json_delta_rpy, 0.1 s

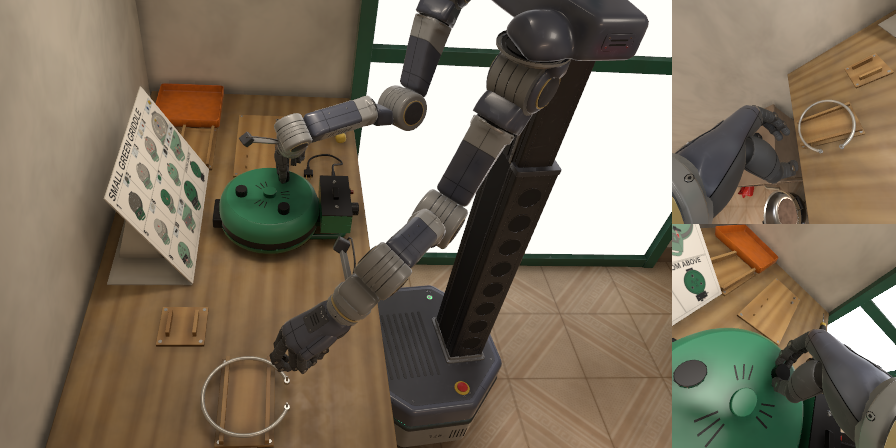R 468 -95 121, 0 0 -100, -8 -100 0, 18, tips 16 29 124, 24 61 125, 6 64 125, -10 40 62, -21 39 56. L 501 504 208, 0 0 -100, -99 -16 0, 42, tips 15 -18 124, 23 -75 126, 6 -75 125, -10 -40 66, -21 -39 60. Base. Camera 614 1081 1092, -18 -70 -69, -98 17 8

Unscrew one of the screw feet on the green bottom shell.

{"right": {"position": {"x": 0.7, "y": 0.0, "z": -0.1}, "rotation": {"roll": 0.0, "pitch": 0.0, "yaw": 5.6}, "grip": 0.04, "thumb": {"thumb_x": -0.9, "thumb_y": -0.8, "thumb_z": 0.5}, "ring": {"ring_x": 0.1, "ring_y": -0.1, "ring_z": -1.6}, "little": {"little_x": -0.7, "little_y": 0.1, "little_z": -1.6}}, "left": {"grip": 0.44}}
